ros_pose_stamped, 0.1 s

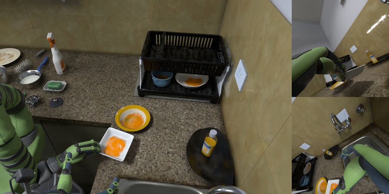R 555 -100 1199, 6 89 -45, 89 -25 -38, 118, tips 15 -28 141, 23 110 144, 6 110 144. L 468 110 945, 66 57 -49, -37 -32 -87, 1, tips 14 -32 146, 23 -46 144, 7 -49 144. Camera 726 -355 1714, -8 72 -68, 99 12 0
right_pose: {position: {x: 0.5546, y: -0.0999, z: 1.1988}, orientation: {x: -0.733, y: -0.435, z: -0.296, w: 0.432}}
right_gripper: {position: 0.1181}
right_thumb: {thumb_x: 0.0151, thumb_y: -0.0277, thumb_z: 0.1408}
right_index: {index_x: 0.0232, index_y: 0.1102, index_z: 0.1438}
right_middle: {middle_x: 0.0062, middle_y: 0.1104, middle_z: 0.1438}
left_pose: {position: {x: 0.4684, y: 0.1100, z: 0.9447}, orientation: {x: -0.784, y: 0.359, z: -0.209, w: 0.461}}
left_gripper: {position: 0.0009}
left_thumb: {thumb_x: 0.0136, thumb_y: -0.0318, thumb_z: 0.1460}
left_index: {index_x: 0.0231, index_y: -0.0462, index_z: 0.1436}
left_middle: {middle_x: 0.0072, middle_y: -0.0494, middle_z: 0.1442}

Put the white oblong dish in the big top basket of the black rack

right_pose: {position: {x: 0.5542, y: -0.1002, z: 1.1987}, orientation: {x: -0.733, y: -0.435, z: -0.296, w: 0.431}}
left_pose: {position: {x: 0.4847, y: 0.1345, z: 1.0014}, orientation: {x: -0.771, y: 0.349, z: -0.218, w: 0.486}}
left_gripper: {position: 0.0000}
left_thumb: {thumb_x: 0.0177, thumb_y: -0.0508, thumb_z: 0.1450}
left_index: {index_x: 0.0209, index_y: -0.0367, index_z: 0.1387}
left_middle: {middle_x: 0.0061, middle_y: -0.0413, middle_z: 0.1399}
